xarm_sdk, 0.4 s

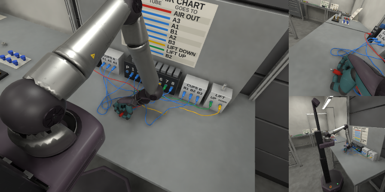R 354 -13 876, -38 8 -92, 19 98 0, 12, tips 19 28 106, 17 66 107, 6 43 74, -10 40 66, -21 39 59. Base. Camera -39 -272 1584, 61 23 -76, 42 -90 7
arm.set_servo_cartesian([354.3, -12.6, 875.6, 179.9, -23.0, 169.1])
arm.set_gripper_position(107)
arm.move_thumb(19.0, 27.7, 106.2)
arm.move_index(17.4, 66.2, 107.2)
arm.move_middle(6.4, 43.4, 73.9)
arm.move_ring(-9.5, 40.1, 65.9)
arm.move_little(-21.2, 39.2, 59.5)
base.move(0.0, 0.0, 0.0)

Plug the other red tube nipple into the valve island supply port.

arm.set_servo_cartesian([353.7, -13.2, 870.9, 180.0, -23.1, 169.7])
arm.set_gripper_position(102)
arm.move_thumb(16.4, 29.7, 106.8)
arm.move_index(18.3, 62.5, 108.5)
arm.move_middle(6.4, 43.5, 73.3)
arm.move_ring(-9.5, 40.1, 66.0)
arm.move_little(-20.7, 39.3, 58.8)
base.move(0.1, 0.0, 0.0)
